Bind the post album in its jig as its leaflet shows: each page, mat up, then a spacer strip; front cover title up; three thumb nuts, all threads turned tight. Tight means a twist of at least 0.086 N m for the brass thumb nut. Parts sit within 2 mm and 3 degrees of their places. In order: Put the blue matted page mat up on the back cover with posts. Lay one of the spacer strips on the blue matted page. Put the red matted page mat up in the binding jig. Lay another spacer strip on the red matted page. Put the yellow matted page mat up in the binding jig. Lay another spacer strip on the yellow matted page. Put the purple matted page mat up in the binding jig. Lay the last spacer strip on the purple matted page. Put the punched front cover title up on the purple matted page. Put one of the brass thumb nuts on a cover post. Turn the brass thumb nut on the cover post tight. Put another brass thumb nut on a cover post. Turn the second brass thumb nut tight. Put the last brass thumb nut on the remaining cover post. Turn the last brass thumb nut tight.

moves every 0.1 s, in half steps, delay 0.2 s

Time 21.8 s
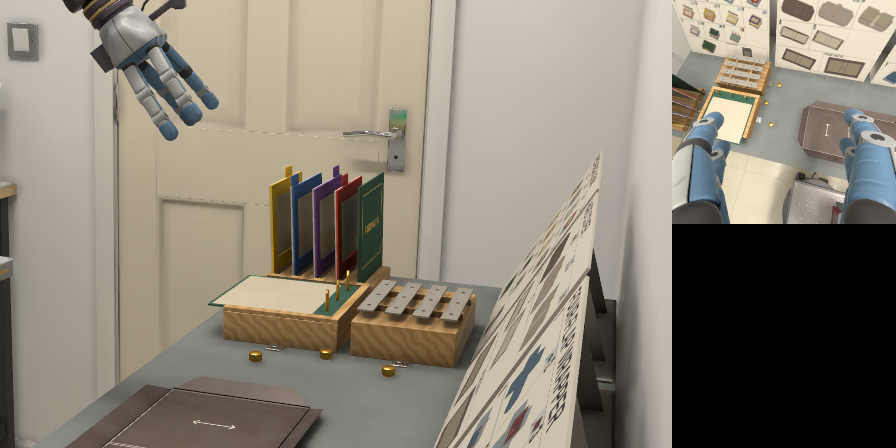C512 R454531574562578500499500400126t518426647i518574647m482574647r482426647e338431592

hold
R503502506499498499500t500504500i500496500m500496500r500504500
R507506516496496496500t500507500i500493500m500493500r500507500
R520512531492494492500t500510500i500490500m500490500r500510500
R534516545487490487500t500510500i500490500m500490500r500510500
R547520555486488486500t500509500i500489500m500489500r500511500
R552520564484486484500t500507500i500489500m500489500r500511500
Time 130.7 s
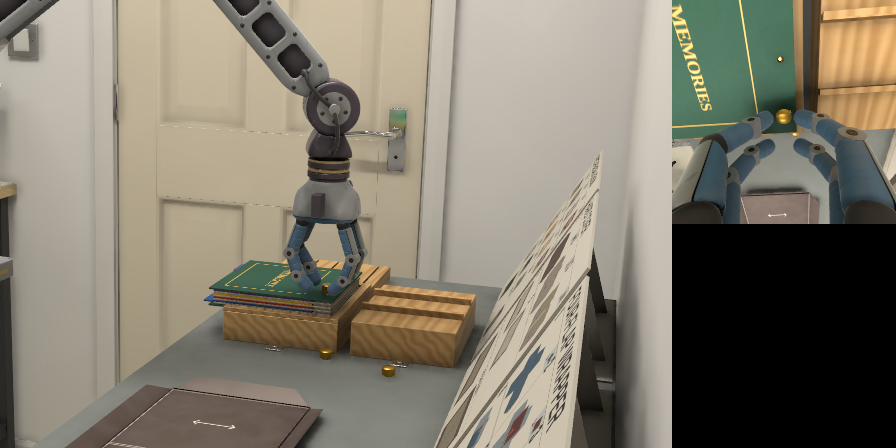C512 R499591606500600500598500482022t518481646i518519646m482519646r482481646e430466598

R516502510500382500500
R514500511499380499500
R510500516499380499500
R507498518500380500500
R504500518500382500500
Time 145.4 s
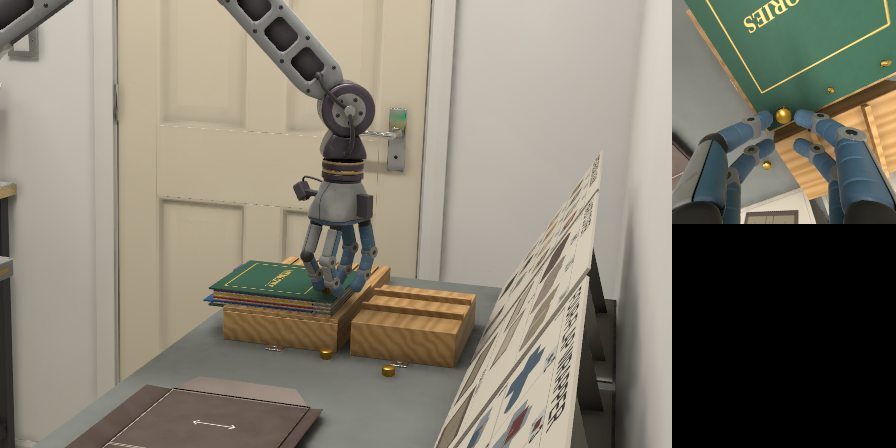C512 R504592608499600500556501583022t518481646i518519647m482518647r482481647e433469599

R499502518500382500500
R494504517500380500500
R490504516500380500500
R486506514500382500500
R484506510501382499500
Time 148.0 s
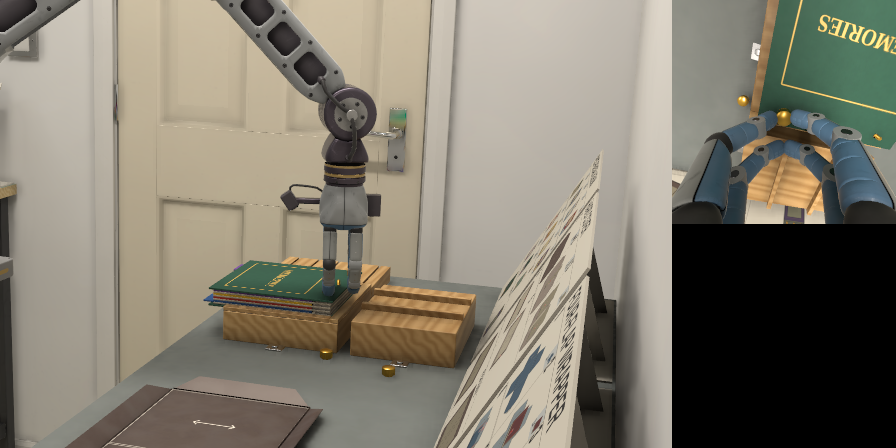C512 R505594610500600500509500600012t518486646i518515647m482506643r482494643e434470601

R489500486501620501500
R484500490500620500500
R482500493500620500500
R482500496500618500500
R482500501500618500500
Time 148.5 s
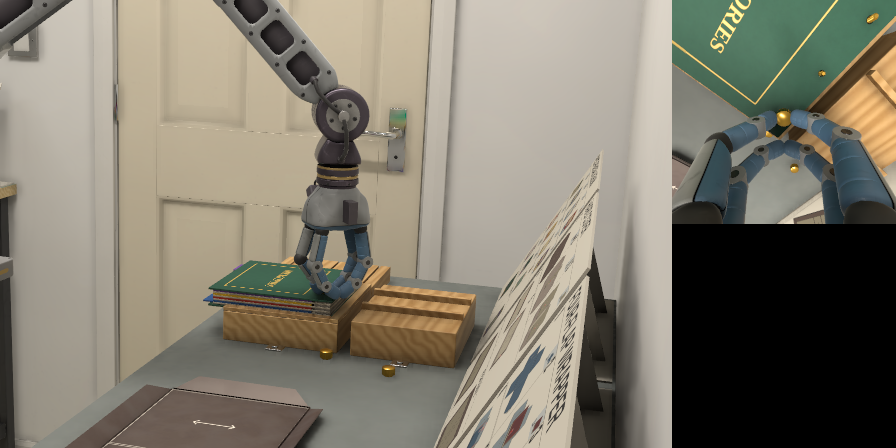C512 R502594606500600500589500545012t518486646i518514646m482506643r482494643e433468598

R483500506500620500500
R483500508500620500500
R486500511500620500500
R490500516500620500500
R493500518500620500500
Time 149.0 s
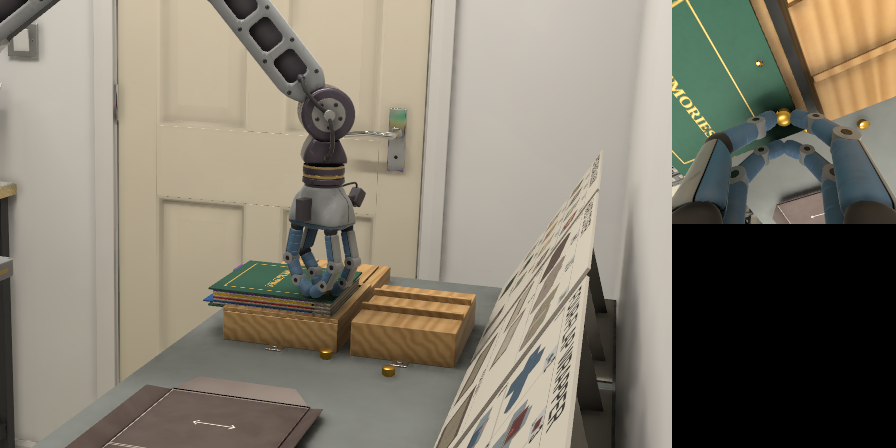C512 R497594607500600500573500431012t518486646i518514646m482506643r482494643e430465599

R496500518500620500500
R501500518500618500500
R506500517500618500500
R508500517501620499500
R511500514501620499500
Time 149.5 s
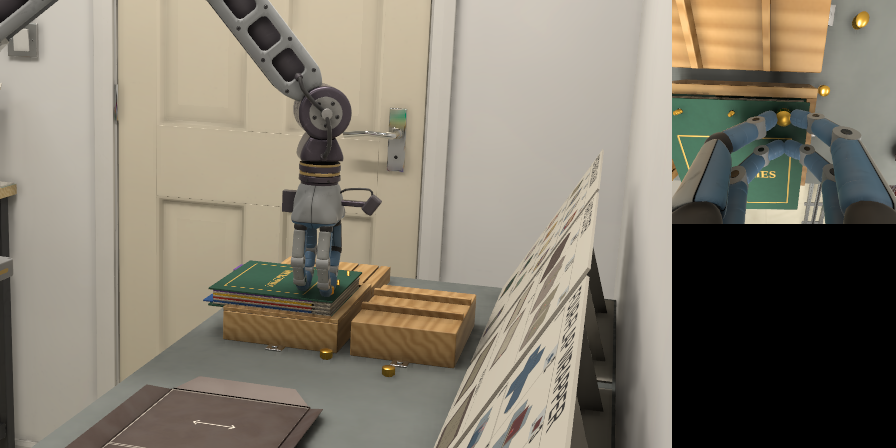C512 R496594611500600499481499402012t518486646i518514646m482506643r482494643e430465601

R514500511500610500500
R511500506500570500500
R504500501
hold
hold
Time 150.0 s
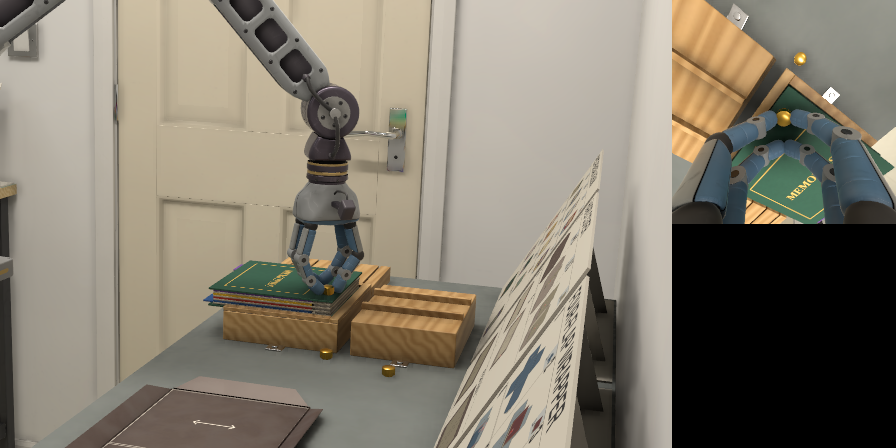C512 R498594614500600500408500462012t518486646i518514646m482506643r482494643e431467603

Rt500505498i500491497m500496498r500504498
Rt500499500i500499500m500499500r500501500
Ri500501500m500501500r500499500
R499500499500492500500
R493498496500450500500t500499500i500501500m500501500r500499500
R489496491500406500500m500501500r500499500
R487494487500386500500t500496500i500503500m500503500r500497500
R490494484500382500500
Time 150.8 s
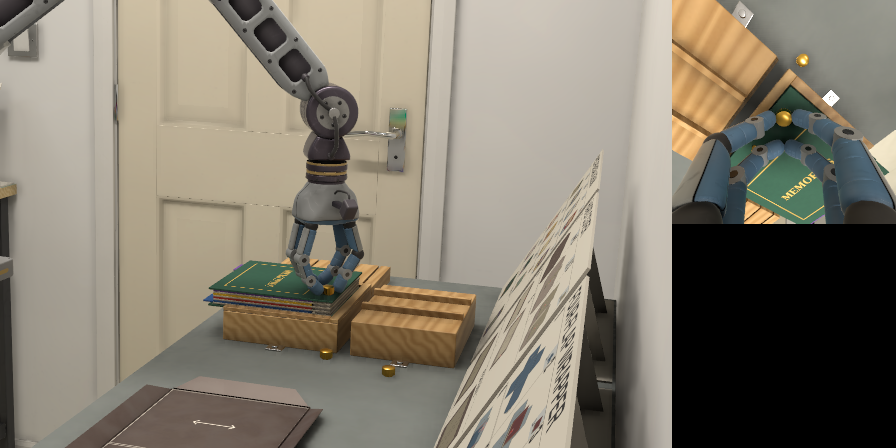C512 R498594614500600500415500447016t518484646i518516647m482507644r482492644e430466603

R494494483500380500500t500498500m500505501r500495501
R499496482499380501500m500507502r500493502
R501496482500380500500m500507502r500493502
R506498483500382500500m500506502r500494502
R510500484500382500500m500504501
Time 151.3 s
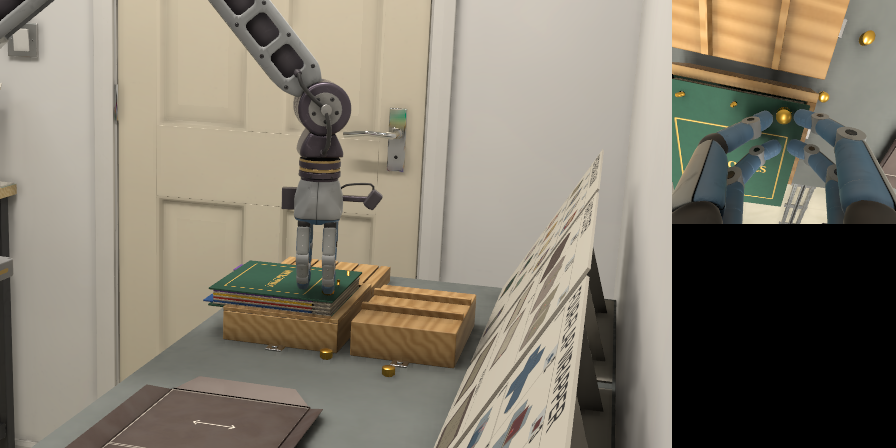C512 R496592610500600500497500400022t518481646i518519647m482511644r482489644e429464600

R513502487500380500500
R514500489500380500500
R518500493500380500500r500499500
R520500497500380500500
R518500501500380500500
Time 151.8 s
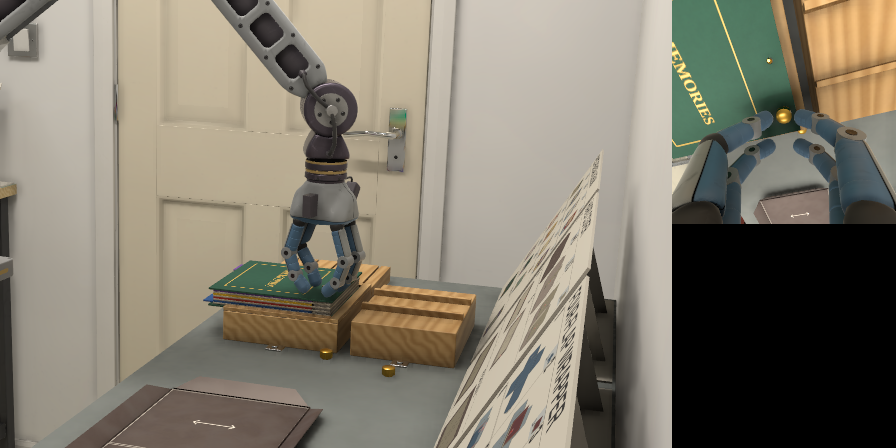C512 R498592606500600500593500464022t518481646i518519647m482518646r482482646e430465598

R517500506499382499500
R516502510500382500500
R514500514500380500500
R510500516500380500500
R506498517500380500500
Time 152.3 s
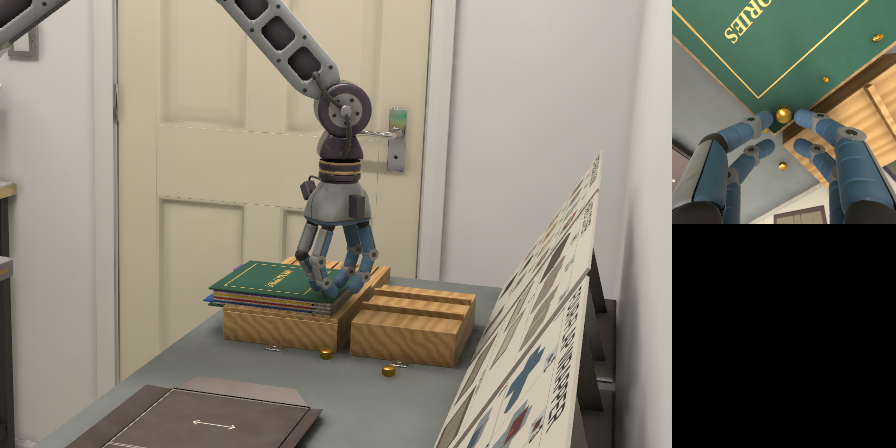C512 R503592607500600500574500568022t518481646i518519647m482518646r482481647e433468599

R501500518500380500500
R497502520500382500500
R494504520500382500500
R490504516500380500500
R487506513500380500500
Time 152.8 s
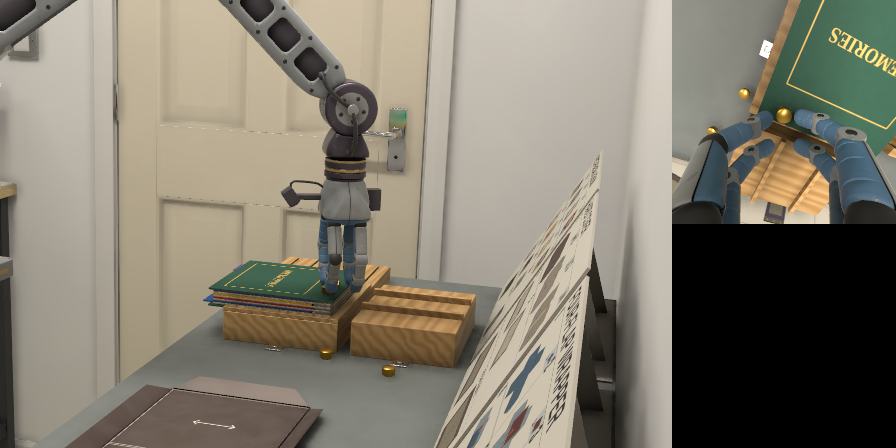C512 R504592611499600500471500596022t518481646i518519647m482518646r482481647e433469601

R484506510500380500500
R484506507500390500500
R489502503500430500500
R497502500
hold
